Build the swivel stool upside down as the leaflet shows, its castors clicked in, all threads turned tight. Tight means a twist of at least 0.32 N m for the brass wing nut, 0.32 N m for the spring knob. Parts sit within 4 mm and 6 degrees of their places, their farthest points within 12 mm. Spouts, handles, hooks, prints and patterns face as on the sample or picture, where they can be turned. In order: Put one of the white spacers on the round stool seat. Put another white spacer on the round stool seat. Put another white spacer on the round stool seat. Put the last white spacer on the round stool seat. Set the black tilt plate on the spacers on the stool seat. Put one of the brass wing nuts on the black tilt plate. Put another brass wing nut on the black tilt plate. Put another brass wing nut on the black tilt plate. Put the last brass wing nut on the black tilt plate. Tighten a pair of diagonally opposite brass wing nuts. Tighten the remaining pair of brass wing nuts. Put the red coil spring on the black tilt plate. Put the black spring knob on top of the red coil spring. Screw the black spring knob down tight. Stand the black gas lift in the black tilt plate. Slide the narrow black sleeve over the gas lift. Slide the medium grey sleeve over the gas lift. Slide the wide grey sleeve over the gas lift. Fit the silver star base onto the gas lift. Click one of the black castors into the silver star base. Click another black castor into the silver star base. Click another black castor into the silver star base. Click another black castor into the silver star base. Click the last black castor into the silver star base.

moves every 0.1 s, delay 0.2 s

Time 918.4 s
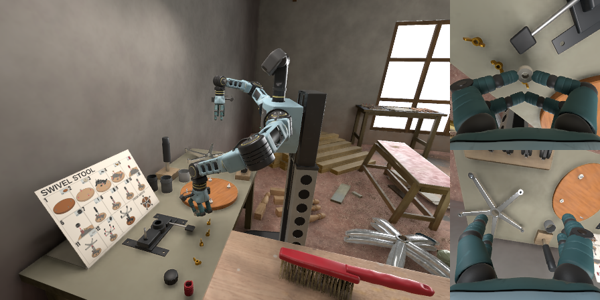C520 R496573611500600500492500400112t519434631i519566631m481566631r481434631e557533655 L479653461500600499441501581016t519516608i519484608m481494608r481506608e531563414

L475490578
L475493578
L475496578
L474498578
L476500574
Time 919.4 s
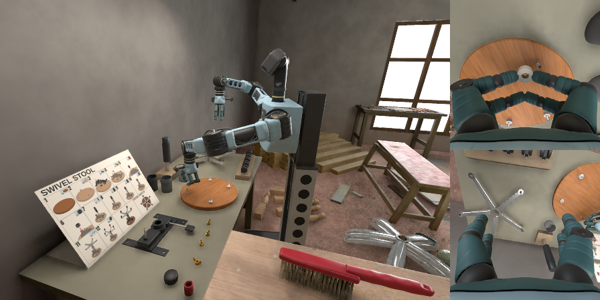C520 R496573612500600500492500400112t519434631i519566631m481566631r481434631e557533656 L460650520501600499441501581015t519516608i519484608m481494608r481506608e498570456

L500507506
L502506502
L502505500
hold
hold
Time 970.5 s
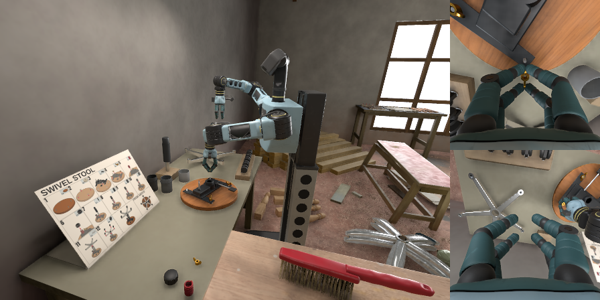C520 R497573612500600500492500400020t519482631i519518631m481518631r481482631e557533656 L484645562500600500400500497000t518508630i519493631m481492631r481507631e497570489

hold
hold
hold
L500500498
hold
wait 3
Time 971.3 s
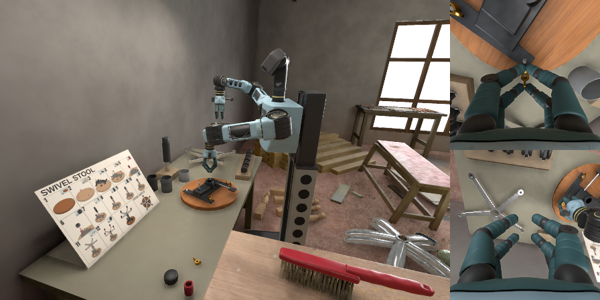C520 R497573612500600500492500400020t519482631i519518631m481518631r481482631e557533656 L484646562500600499400500496000t518508630i519493631m481492631r481507631e497570489

L501503495
L502508492
L502513489
L502515488
L501515491
L501514494
L501513497
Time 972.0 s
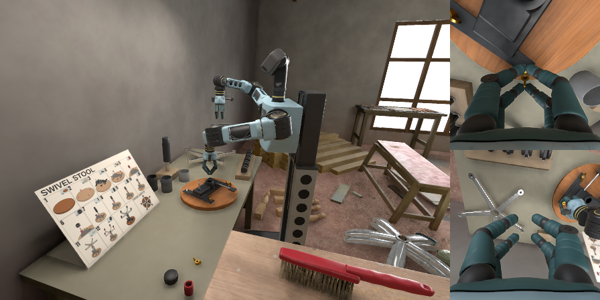C520 R497573611500600500492500400020t519482631i519518631m481518631r481482631e557533656 L484649559500600499400500496000t518508630i519493631m481492631r481507631e497572487

L501511499500502500500
L501509499500508500500
L501506499500518500500
L500502499501536500500
L500501498500554500500
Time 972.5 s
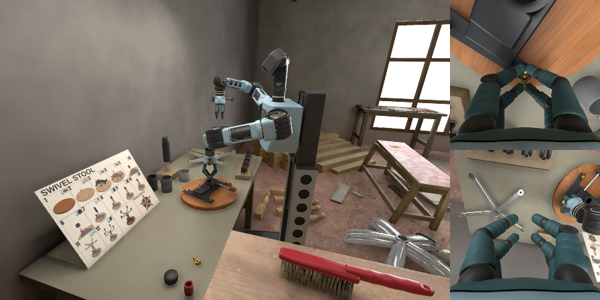C520 R497573612500600500492500400020t519482631i519518631m481518631r481482631e557533656 L484654558500600499400500498000t518508630i519493631m481492631r481507631e497574487

L500501499500568500500
L500501499500574501500
L500501499500576500500
L500501499500577500500
L500501499500577500500
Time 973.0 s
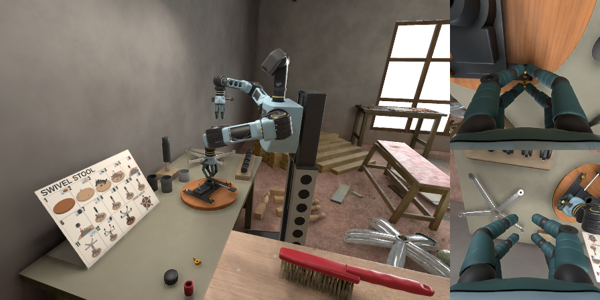C520 R497573612500600500492500400020t519482631i519518631m481518631r481482631e557533656 L484655558500600500422500562000t518508630i519493631m481492631r481507631e497573487

L500501499500577500500
L500501499500577500500
L501501499501577500500
L501501499501577500500
L501501499501577500500
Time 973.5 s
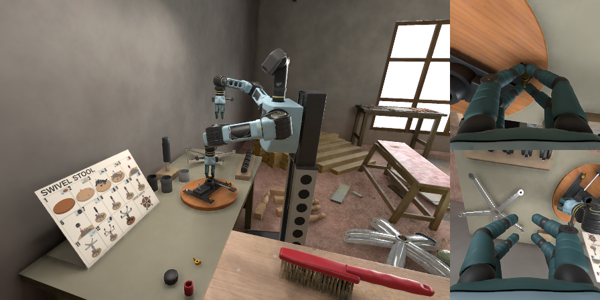C520 R497573612500600500492500400020t519482631i519518631m481518631r481482631e557533656 L484655558500600500515500599000t518508630i519493631m481492631r481507631e497572488

L501501499500577500500
L501501499500577500500
L501501499500577500500
L501501499500574500500
L501501499500554500500
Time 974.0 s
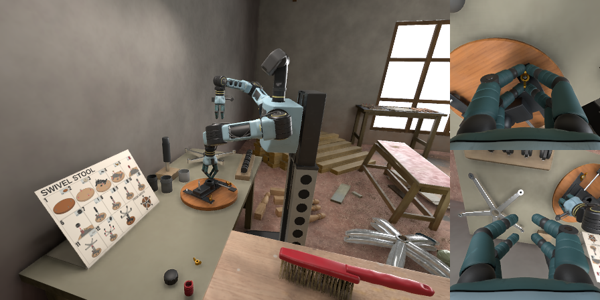C520 R497573612500600500492500400020t519482631i519518631m481518631r481482631e557533656 L484655558500600500593500537000t518508630i519493631m481492631r481507631e497570488

L501501499500532500500
hold
hold
hold
hold
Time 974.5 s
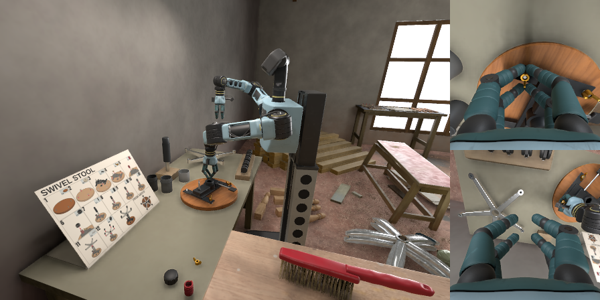C520 R497573612500600500492500400020t519482631i519518631m481518631r481482631e557533656 L484655558500600500596500470000t518508630i519493631m481492631r481507631e497570489

hold
Lt500496498i500508497m500508497r500491496
Lt500501500i500501500m500501500r500501500
Lt500502500i500498500m500498500r500502500
Lt500504500i500496500m500496500r500504500
Lt500507500i500492499m500493499r500508499
Li500492500m500493500r500508500
Lt500503501i500495500m500495500r500505500
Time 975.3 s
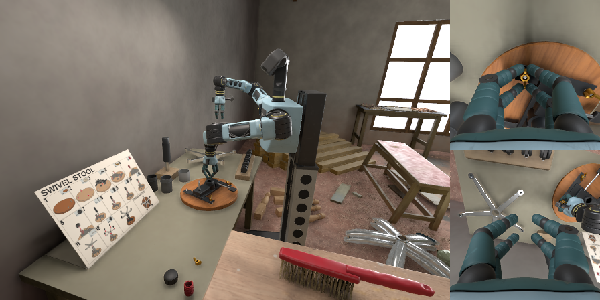C520 R497573612500600500492500400020t519482631i519518631m481518631r481482631e557533656 L484655558500600500595500469004t518511630i519491631m481490631r481509631e497570489

Lm500498500
L501496499
L501490499
L501481496501499500500
L501472492501497500500
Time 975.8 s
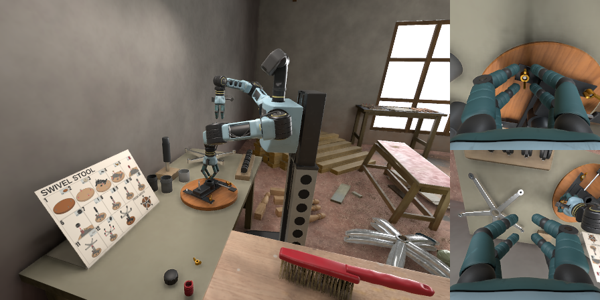C520 R497573612500600500492500400020t519482631i519518631m481518631r481482631e557533656 L484655558500600500595500469016t518516631i519484631m481484631r481516631e497570489

L501466479500493500500t500501500i500499500
L500465461500489500500
L500467444500485500500
L501470431500482500500e500472434
L501474424499481499500m500499500r500501500e507476429
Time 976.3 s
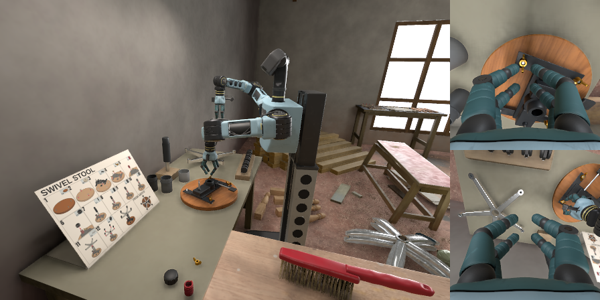C520 R497573612500600500492500400020t519482631i519518631m481518631r481482631e557533656 L484645553500600500597500475017t518516631i519483631m481484631r481516631e494563481

L502478421499480499500e515480428
L502482419499480499500e522484428
L502485418499480499500
L501488418499481499500t500501500
L501491418499481499500
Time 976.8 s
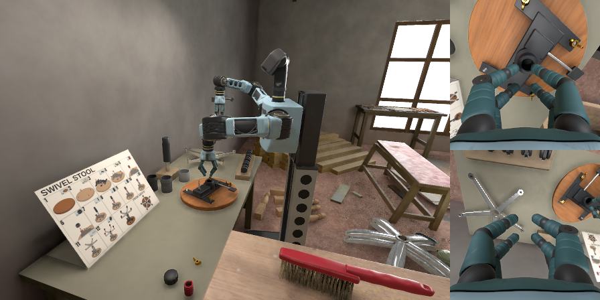C520 R497573611500600500492500400020t519482631i519518631m481518631r481482631e557533656 L483635525499600501600501500017t518517631i519483631m481483631r481517631e497554453

L502494417499480499500
L502496417499480499500
L502499417499480499500i500499500m500499500r500501500
L502501417499480500500
L501504417499480500500
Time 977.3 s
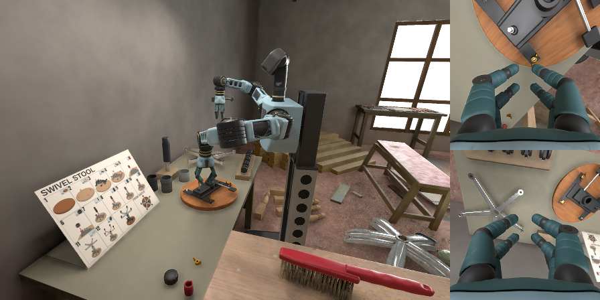C520 R497573611500600500492500400020t519482631i519518631m481518631r481482631e557533656 L483631492500600501596500526018t518518631i519483631m481483631r481517631e514552426

L502507417499480500500
L502511418499480499500
L502515418499481499500
L502519419499481500500
L502523420499480500500
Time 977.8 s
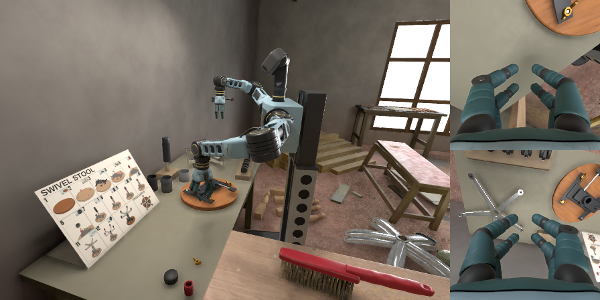C520 R497573611500600500492500400020t519482631i519518631m481518631r481482631e557533656 L482632460500600501586500551019t518518631i519482631m481482631r481518631e537556411

L502527421499480500500t500501500i500499500m500499500r500501500
L502532423498480500500
L502535428498481500500
L502537435498483500500
L502533448499486500500
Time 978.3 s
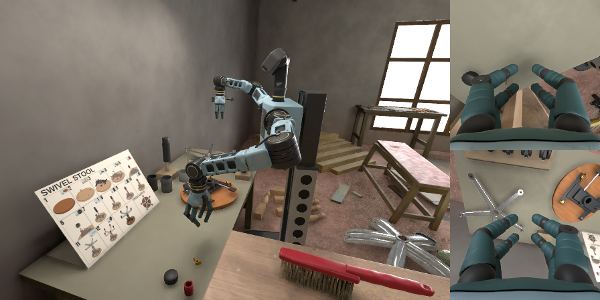C520 R497573611500600500492500400020t519482631i519518631m481518631r481482631e557533656 L482641429500600501569499572021t518518631i519482631m481481631r481519631e550558407

L502526462499489500500
L502519476
L503513487
L503509494
L503506497499499501500
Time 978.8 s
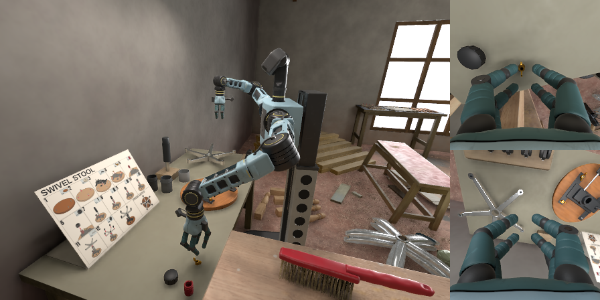C520 R496573611500600500492500400020t519482631i519518631m481518631r481482631e557533656 L482654410501600501555499584021t518519631i519481631m481481631r481519631e547559408

L502504499
L502503499
hold
hold
hold
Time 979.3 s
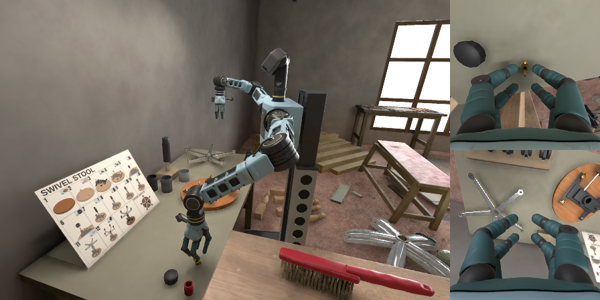C520 R497573611500600500492500400020t519482631i519518631m481518631r481482631e557533656 L483657408500600500553500585021t518519631i519481631m481481631r481519631e547560408

hold
hold
L501499501
L501499502
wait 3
L501503501500501500500
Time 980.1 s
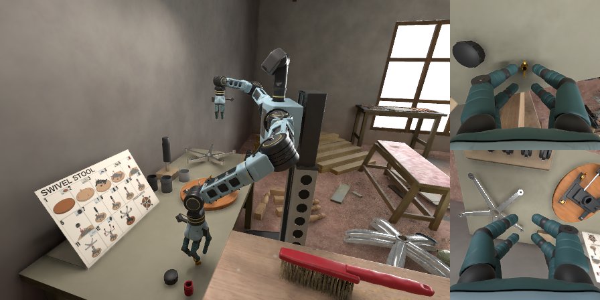C520 R497573611500600500492500400020t519482631i519518631m481518631r481482631e557533656 L483657408500600500553500585021t518519631i519481631m481481631r481519631e547560408

L500508501
L500513501
L500516501500501500500
L501516500
L501514500t500494500i500505500m500505500r500494500
L501511500
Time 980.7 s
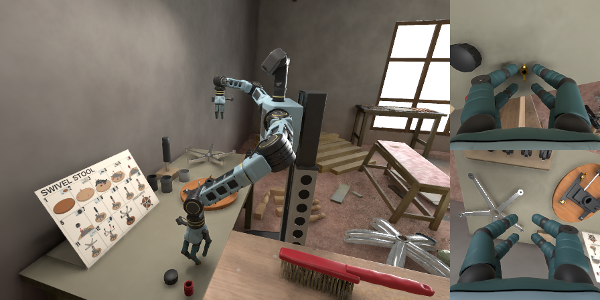C520 R497573611500600500492500400020t519482631i519518631m481518631r481482631e557533656 L482661409500600500554500584021t518519631i519481631m481481631r481519631e545561408

L501509501t500494500i500505500r500494500
L501506501t500494500i500505500m500505500r500494500
Lt500494500i500505500m500505500r500494500
Lt500494500i500505500m500505500r500494500
Lt500495500i500505500m500505500r500494500
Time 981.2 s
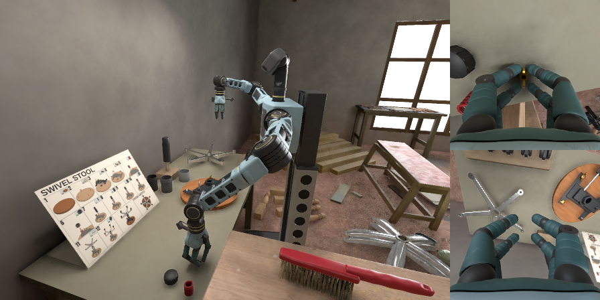C520 R497573611500600500492500400020t519482631i519518631m481518631r481482631e557533656 L483665409500600500555500584006t518510631i519488631m481487631r481511631e542562409

Lt500499500i500501500m500505500
Lt500496498i500505498m500504498r500495498
L500497500t500492496i500511495m500510495r500490494
L500491500t500489494i500517492m500515492r500484491
L499486505500497500500t500489494i500517491m500516492r500484491
L498483513500492500500t500490495r500485492
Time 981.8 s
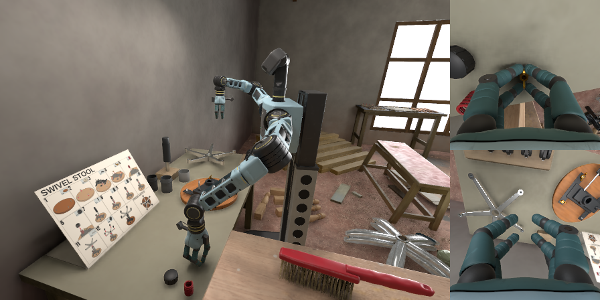C520 R497573611500600500492500400020t519482631i519518631m481518631r481482631e557533656 L483665409500600500555500584000t518506631i519490631m481491631r481507631e542562409

L494482526500484500500
L491482539500476500500i500516492
L486480552500468500500
L483479564500462500500
L482477573500457500500
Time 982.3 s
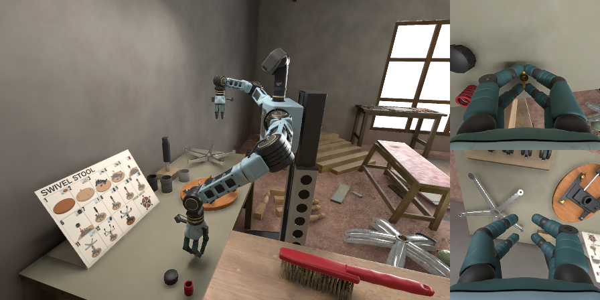C520 R497573611500600500492500400020t519482631i519518631m481518631r481482631e557533656 L481660415500600500542500591000t518505631i519491631m481491631r481506631e543561409

L481477577500455500500e469497511
L480476579500453500500e461495516
L480477579500453500500
L480478579500453500500
L480479579500453500500
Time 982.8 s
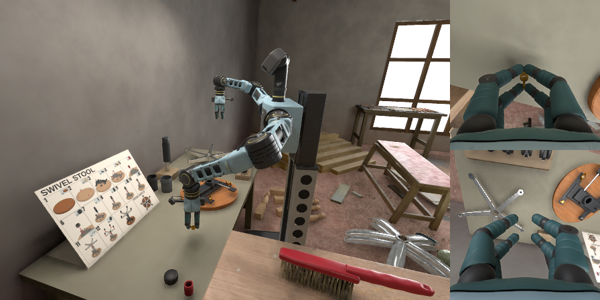C520 R497573611500600500492500400020t519482631i519518631m481518631r481482631e557533656 L474651443500600500487500599000t518505631i519491631m481491631r481506631e534560412

L480480580501453501500
L480481580501452501500
L480483581501452501500
L480485581500453500500e455499552
L480489582501453500500e457501559
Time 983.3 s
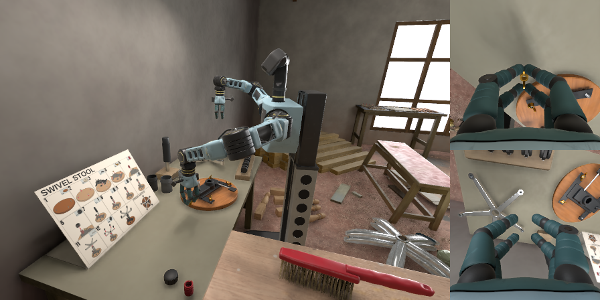C520 R497573611500600500492500400020t519482631i519518631m481518631r481482631e557533656 L466643474500600500430500572000t518505631i519491631m481491631r481506631e516559424

L480494582500453500500e461503565
L481500579501454501500
L483507572500458501500
L486511559501465501500
L489512543501474501500
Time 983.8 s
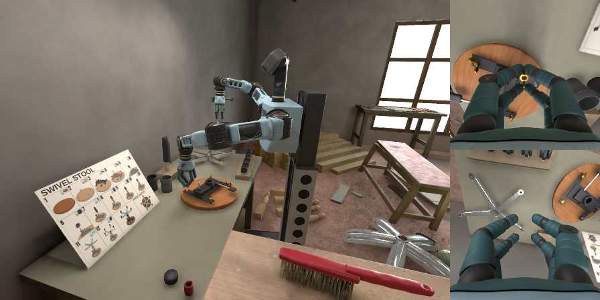C520 R497573611500600500492500400020t519482631i519518631m481518631r481482631e557534656 L458639507501600499401501516000t518505631i519491631m481491631r481506631e499560448

L494511526501483501500
L496510513
L499508506
L500507503
L500505502
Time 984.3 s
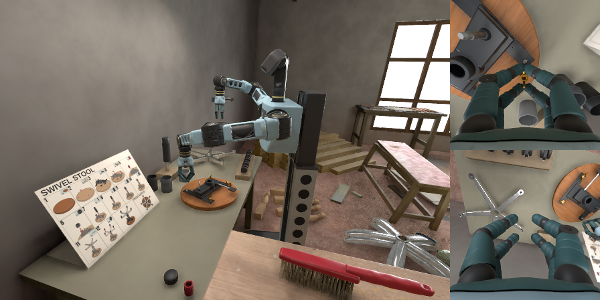C520 R497573612500600500492500400020t519482631i519518631m481518631r481482631e557534656 L453644524500600500402500480000t518505631i519491631m481491631r481506631e495564465

hold
hold
hold
hold
hold
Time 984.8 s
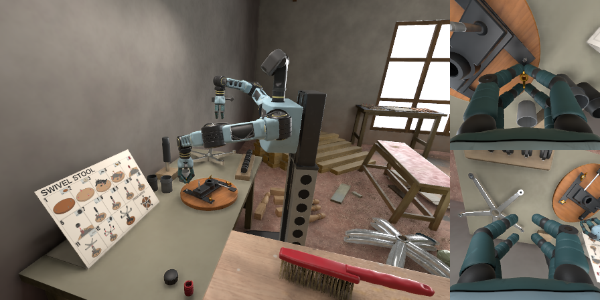C520 R497573611500600500492500400020t519482631i519518631m481518631r481482631e557534656 L453646526500600500402500480000t518505631i519491631m481491631r481506631e495566466

L501500499500499500500
L501500498
L501500497
hold
hold
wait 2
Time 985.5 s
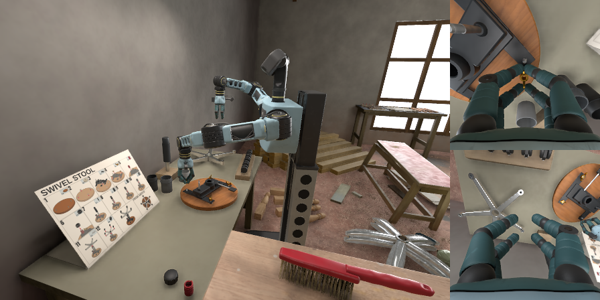C520 R497573612500600500492500400020t519482631i519518631m481518631r481482631e557534656 L453646525500600500402500479000t518505631i519491631m481491631r481506631e495566466

L502503496
L502507492
L503513488
L503516487
L503516490
L502514494
L501512497
